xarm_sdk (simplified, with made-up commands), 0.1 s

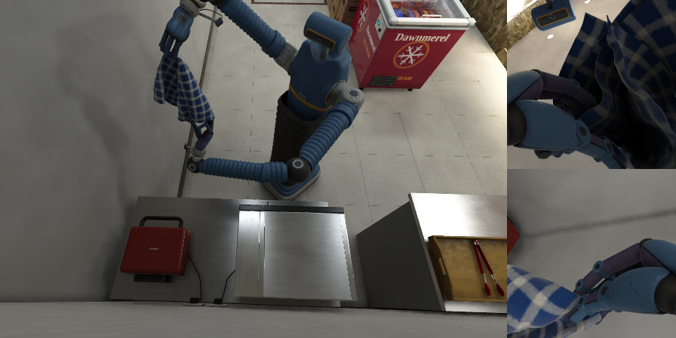R 743 -139 1707, 43 -34 -84, 79 59 17, 0, tips 15 28 144, 25 43 143, 5 43 144, -10 42 138. L 761 -64 1454, 2 -39 92, 99 -14 -8, 54, tips 15 -7 144, 24 -75 142, 6 -76 142, -8 -31 70. Camera 1007 640 2267, -30 -37 -88, -77 64 0
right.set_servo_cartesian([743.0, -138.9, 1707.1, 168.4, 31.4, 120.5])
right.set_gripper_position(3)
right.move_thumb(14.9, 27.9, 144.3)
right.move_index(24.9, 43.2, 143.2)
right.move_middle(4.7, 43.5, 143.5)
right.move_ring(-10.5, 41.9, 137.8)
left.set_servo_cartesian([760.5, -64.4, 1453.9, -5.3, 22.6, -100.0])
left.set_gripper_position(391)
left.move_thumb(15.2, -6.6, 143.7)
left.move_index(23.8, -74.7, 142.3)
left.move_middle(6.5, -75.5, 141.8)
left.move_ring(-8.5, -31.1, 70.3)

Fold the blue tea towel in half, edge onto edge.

right.set_servo_cartesian([742.9, -138.8, 1707.3, 168.4, 31.5, 120.5])
right.set_gripper_position(0)
right.move_thumb(17.4, 62.2, 139.4)
right.move_index(17.3, 25.8, 132.7)
right.move_middle(5.1, 33.1, 136.7)
right.move_ring(-10.4, 42.1, 137.1)
left.set_servo_cartesian([760.5, -64.3, 1454.0, -5.3, 22.6, -100.0])
left.set_gripper_position(256)
left.move_thumb(15.2, -17.6, 144.7)
left.move_index(23.8, -63.7, 142.3)
left.move_middle(6.5, -64.5, 141.8)
